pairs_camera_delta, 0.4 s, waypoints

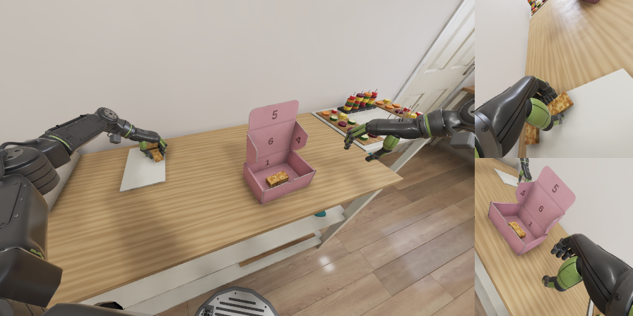R 379 -21 493, -16 62 77, -73 -60 34, 51, tips 15 14 124, 21 80 125, 4 80 125, -13 80 122, -28 83 109. L -361 -16 709, 0 74 68, -87 34 -37, 31, tips 16 -24 124, 21 -70 125, 4 -69 125, -12 -67 122, -27 -67 109. Base. Head 8 43. Camera 496, 0 -73 -68

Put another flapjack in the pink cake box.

R: position x=+0 y=+0 z=+0 grip=+1 thumb thumb_x=+0 thumb_y=+0 thumb_z=+0 index index_x=+0 index_y=+1 index_z=+0 middle middle_x=+0 middle_y=+0 middle_z=+0 ring ring_x=+0 ring_y=+0 ring_z=+0 little little_x=+0 little_y=+0 little_z=+0 | L: position x=+31 y=-28 z=-55 rotation rx=+0.4 ry=-4.8 rz=-4.5 grip=-15 thumb thumb_x=+0 thumb_y=-9 thumb_z=-2 index index_x=+0 index_y=+4 index_z=-1 middle middle_x=+0 middle_y=+3 middle_z=-1 ring ring_x=+0 ring_y=+2 ring_z=-1 little little_x=+0 little_y=+0 little_z=+0 | base forward=+0 left=+0 turn_left=+0.0 | head pan=-0.1 tilt=+0.0
